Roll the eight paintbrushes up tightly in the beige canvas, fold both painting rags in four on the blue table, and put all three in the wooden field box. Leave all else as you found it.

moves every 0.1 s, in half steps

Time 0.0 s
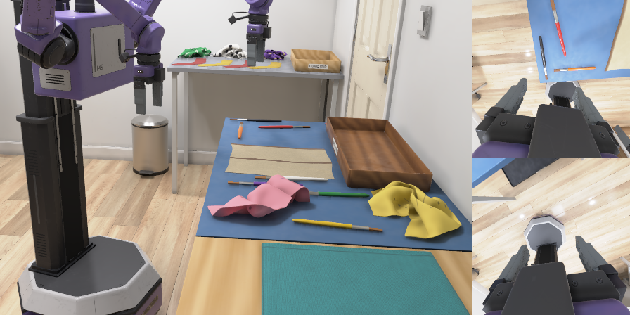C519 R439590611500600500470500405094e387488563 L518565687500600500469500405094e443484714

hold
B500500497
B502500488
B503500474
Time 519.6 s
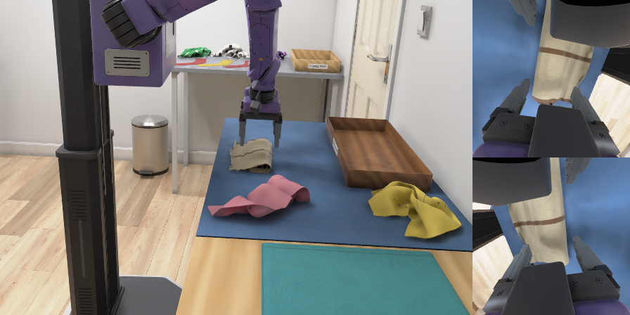C519 R519605584501599510600500496085e505488524 L520605612499599489400500504085e503484666

hold
hold
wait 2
R500508500 L500510500
R500520500 L500520500
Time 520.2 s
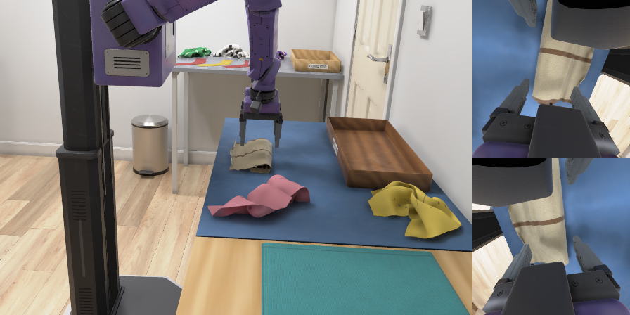C519 R519605584501599510600500496085e505488524 L520605612500599489400500504085e503484666

R501532502 L501532502e512522487
R503538500 L503538500e514526485
R503542500 L503544500e515528481
R502542499500500500497 L503544500500500500497e514528480
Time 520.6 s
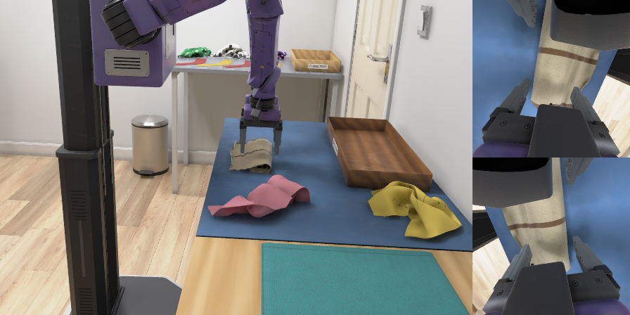C519 R519611584500599510600500496085e507492527 L521611612499599489400500504085e506488664

R502538499 L503538500e513524481
R502532499 L503530500e509520486
R503520500 L500520500e505512490
R500510500 L500510500e503506495
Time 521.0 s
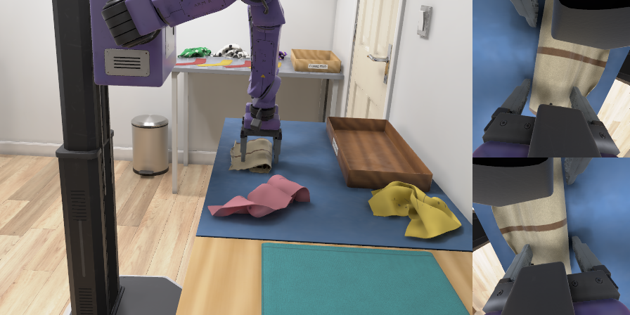C519 R520617584500599510600500496082e509495529 L521617612499599489400500505082e507492661

Le500502497
hold
hold
hold
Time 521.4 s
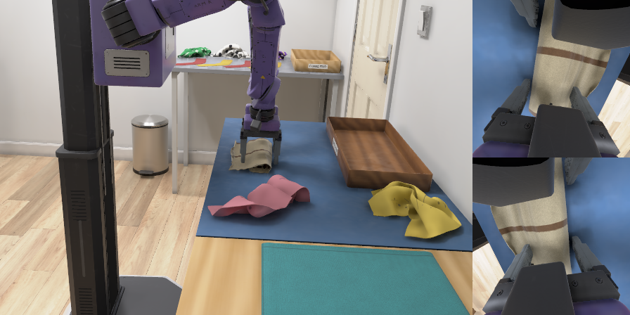C519 R520617584501599510600500496082e509496529 L521618612499599489400500504082e507492661

hold
hold
hold
R500500500500500500497 L500500500500500500497
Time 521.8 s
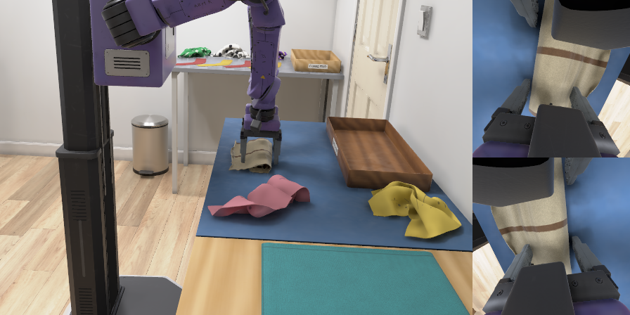C519 R520617584501599510600500496082e509496529 L521618612499599489400500504082e507492661

R500500500500500500496 L500500500500500500496
hold
R500500500500500500497 L500500500500500500497
hold
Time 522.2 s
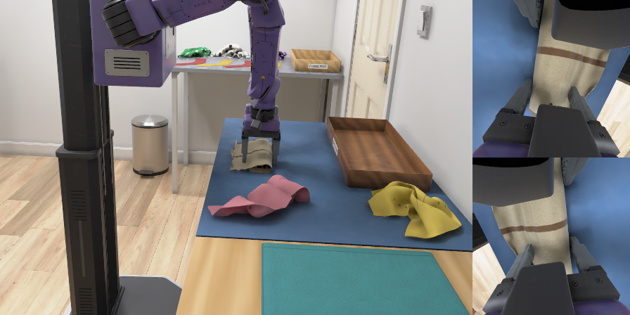C519 R520617584501599510600500496075e509496529 L521618612499599489400500505075e507492661

R500500500500500500497 L500500500500500500497
hold
R500500500500500500497 L500500500500500500497
hold
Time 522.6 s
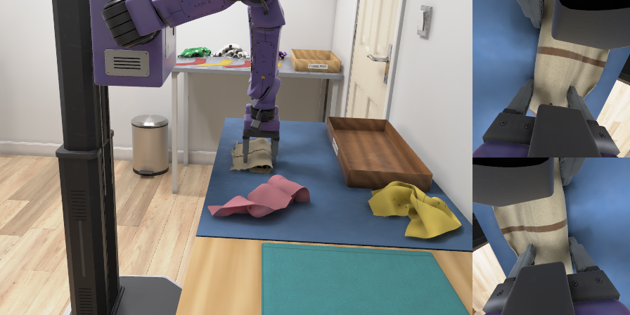C519 R520617584501599510600500496069e509496529 L521618612499599489400500505069e507492661

R500500500500500500497 L500498500500500500497
hold
hold
hold
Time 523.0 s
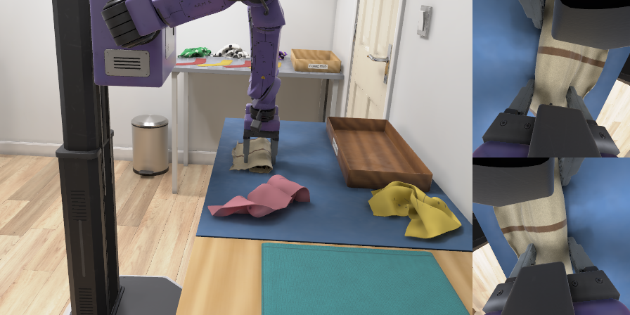C519 R520618584501599510600500496066e509496529 L521617612499599489400500505066e507492661

hold
hold
hold
R500500500502500499497 L499500498500500500497
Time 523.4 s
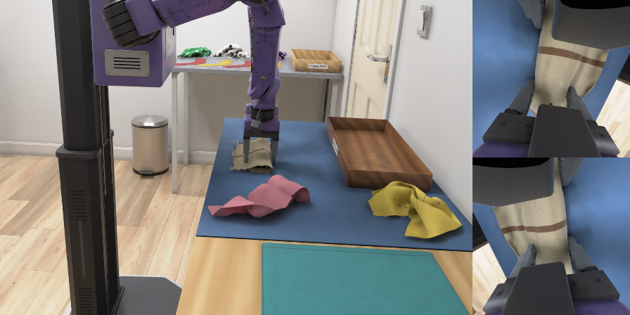C519 R520618584501599510600500496066e509496529 L521617612499599489400500505066e507492661

R500500500502500499509 L499500498500500500509
R498500501500500500497 L500500500500500500497
L498500501
L498500501500500500497
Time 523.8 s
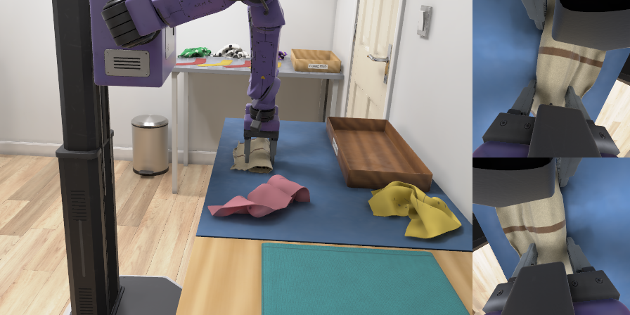C519 R520618584501599511600500496060e509496529 L521617612499599489400500504060e507492661

R500500500500500500497
L500500500500500500497
R500498500500500500497
L500500500500500500497
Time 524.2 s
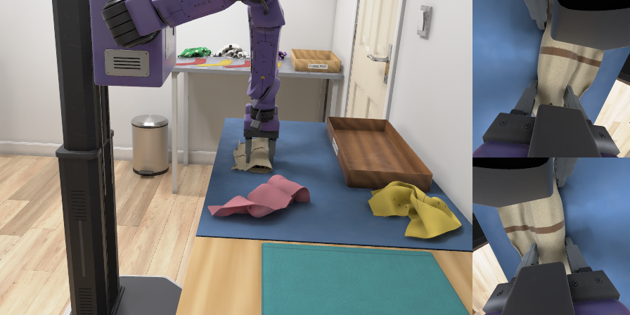C519 R520618584501599511600500496054e509496529 L521617612499599489400500504054e507492661

R500500500500500500497
L500500500500500500497
R500500500500500500497
L500500500502500499497
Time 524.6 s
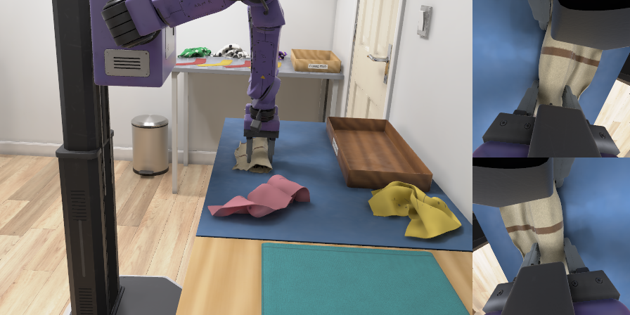C519 R520617584501599511600500496048e509496529 L521617612499599489400500504048e507492661

R500500500500500500497
L500500500500500500497
R500500500500500500497
R500500500 L500500500500500500497
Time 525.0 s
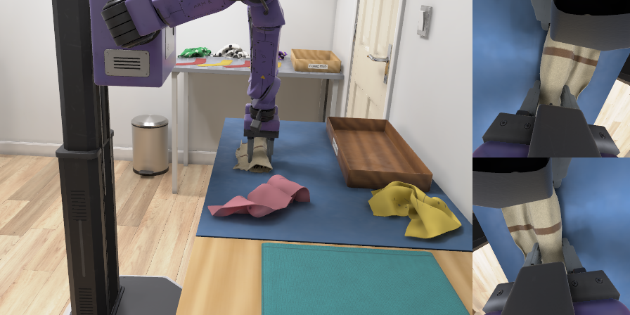C519 R520617584501599511600500496042e509496529 L521617612500599490400500504043e507492661

R500500500500500500497
L500502500500500500497
R499500498500500500497
hold
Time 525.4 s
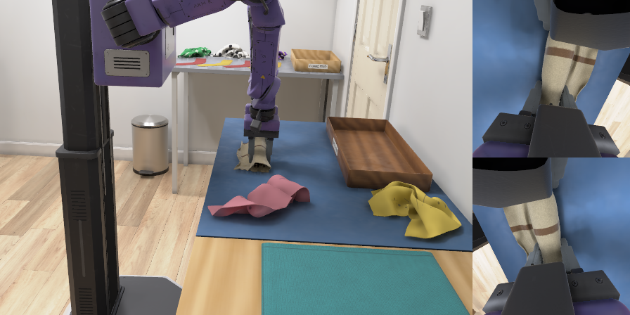C519 R520617584501599511600500496037e509495529 L521618612500599490400500504037e507492661

R500500500500500500497 L500500500500500500497
hold
L500500500500500500497
hold
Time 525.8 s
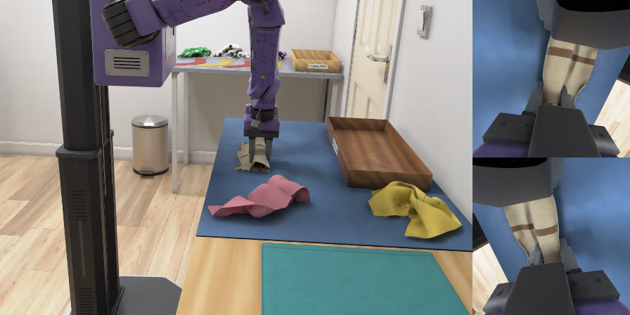C519 R520617584501599511600500496034e509495529 L521618612499599490400500504032e507492661

hold
hold
hold
R500498500 L500496500
R501494502 L500494500
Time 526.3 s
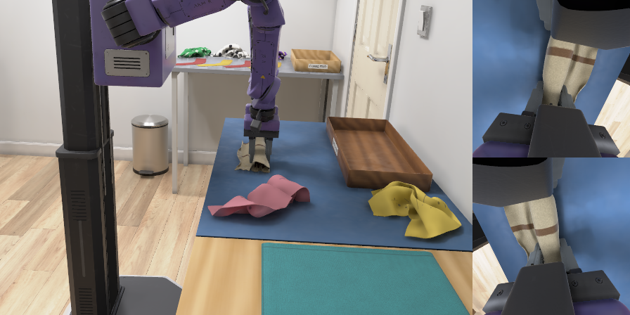C519 R520617584501599511600500496034e509495529 L521618612499599490400500505032e507492661

R501490502 L501488502
R503484503500500500497 L503484503
R503482503500500500496 L503482503500500500497
R503482503 L503482503500500500496
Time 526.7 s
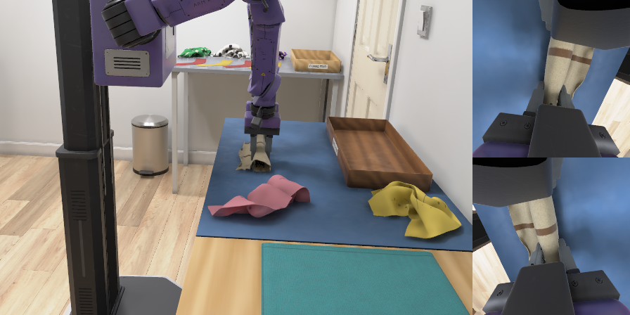C519 R520615585501599511600500496030e509494529 L521615612500599489400500504028e507490662

R504482505500500500497 L504482505
R505482506 L505482506500500500497
R507482508500500500497 L507484508
R507484508 L507484508500500500497
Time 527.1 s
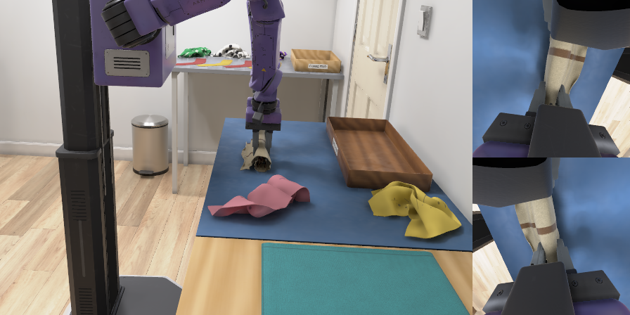C519 R521612586501599511600500496024e508493528 L522612613499599489400500505024e506489664

R505488506500500500497 L505488506e499498517
R504492505 L504490505500500500497e499498514
Le499500508
R501498502
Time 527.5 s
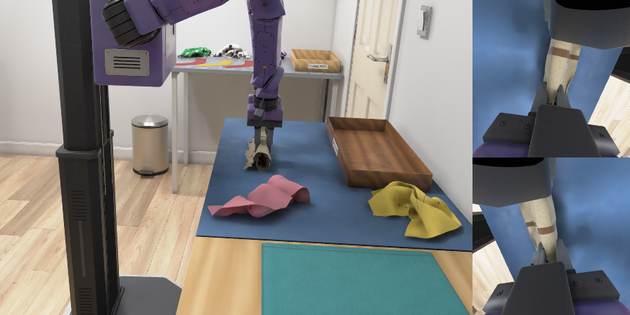C519 R522611586501599511600500496022e508492528 L523611614499599489400500504019e505488667

R500498500
hold
hold
hold
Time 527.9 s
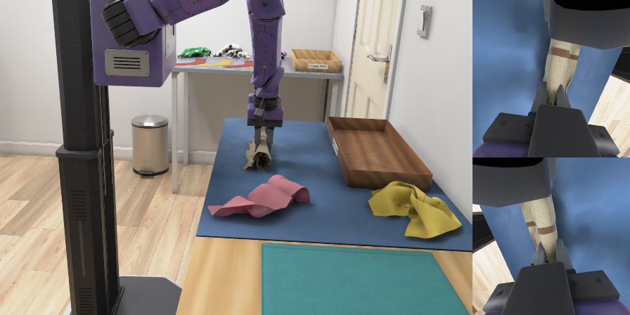C519 R522610586501599511600500496022e508492528 L523610614500599489400500504019e505488667

hold
hold
hold
hold
hold
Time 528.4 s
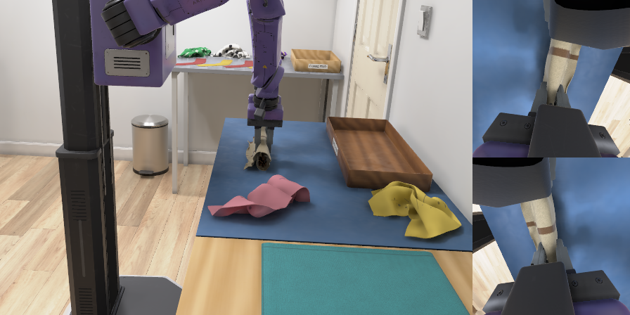C519 R522610586501599511600500496022e508492528 L523610614500599489400500504019e505488667

hold
hold
hold
hold
hold
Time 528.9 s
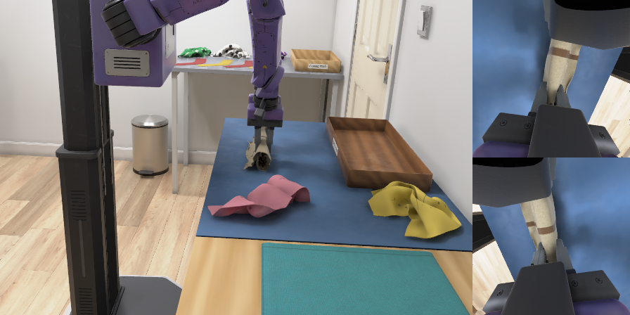C519 R522610586501599511600500496022e508492528 L523610614500599489400500504019e505488667

R501496502 L503496503
R503494503 L504492505
R505488509 L507488508
R506484510 L506486510
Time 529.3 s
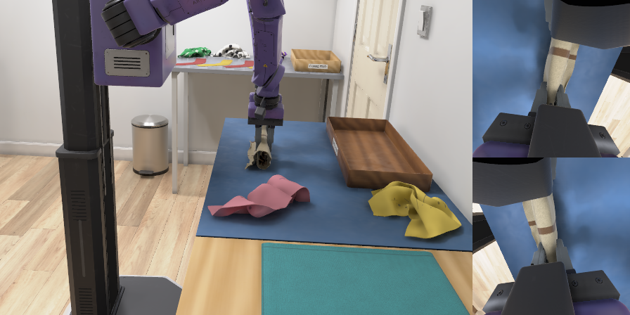C519 R522609587501599511600500496022e507492528 L524609615499599489400500505019e505488668

R508482512 L508484512
R509482513e500502494 L509482513
R510484515e500500497 L510484515
R510484515e502502499 L509484516
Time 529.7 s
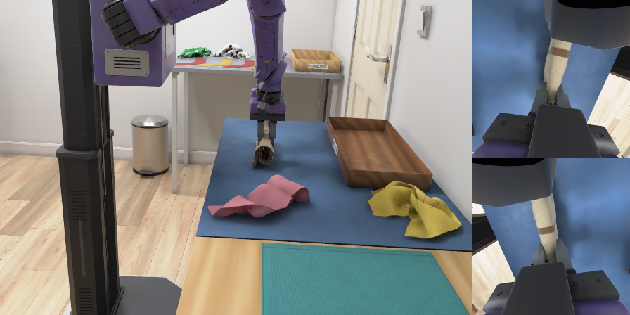C519 R524606590501599511600500496022e507491527 L525606617500599489400500505019e504487671

R509486516 L509486516
R509486516 L509486516
R508488512 L509490513
R506490510 L506492510
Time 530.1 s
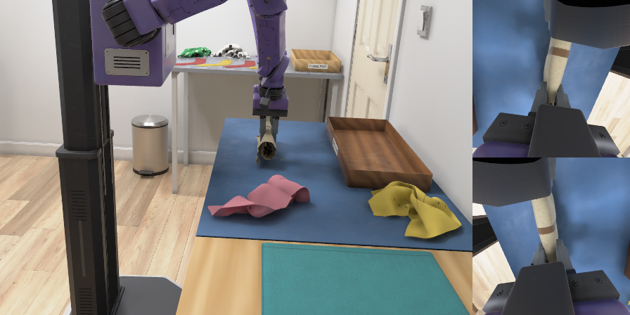C519 R525604592501599511600500496022e507491528 L527604620500599489400500505019e503486675

L504494505
hold
hold
hold
